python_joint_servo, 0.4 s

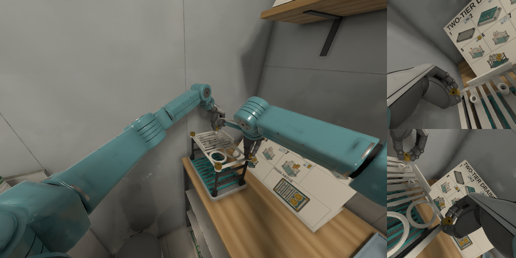R joints 111 -12 -91 56 62 -87 82, 620 86 187, 0 0 -100, 97 -24 0, 17, tips 14 30 124, 24 63 126, 7 62 125. L joints 97 25 -55 41 66 -70 -7, 747 279 187, 0 0 -100, -95 30 0, 16, tips 16 -31 125, 24 -61 125, 6 -63 125. Torso joints 209. Base. Head 34 29. Camera 186 51 509, 73 48 -49, 55 -83 0
right.servo_j([1.930, -0.203, -1.587, 0.979, 1.076, -1.512, 1.430])
right.gripper.move(0.017)
right.move_thumb(0.014, 0.030, 0.124)
right.move_index(0.024, 0.063, 0.126)
right.move_middle(0.007, 0.062, 0.125)
left.servo_j([1.689, 0.442, -0.961, 0.723, 1.151, -1.216, -0.131])
left.gripper.move(0.016)
left.move_thumb(0.016, -0.031, 0.125)
left.move_index(0.024, -0.061, 0.125)
left.move_middle(0.006, -0.063, 0.125)
torso.move(0.209)
base.move(0.000, 0.000, 0.000)
head.move(0.588, 0.511)

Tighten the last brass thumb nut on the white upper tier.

right.servo_j([1.932, -0.180, -1.581, 1.011, 1.077, -1.492, 1.395])
right.gripper.move(0.022)
right.move_thumb(0.014, 0.028, 0.125)
right.move_index(0.024, 0.065, 0.126)
right.move_middle(0.007, 0.066, 0.125)
left.servo_j([1.695, 0.440, -0.975, 0.744, 1.114, -1.223, -0.051])
left.gripper.move(0.021)
left.move_thumb(0.016, -0.028, 0.124)
left.move_index(0.024, -0.064, 0.125)
left.move_middle(0.006, -0.066, 0.124)
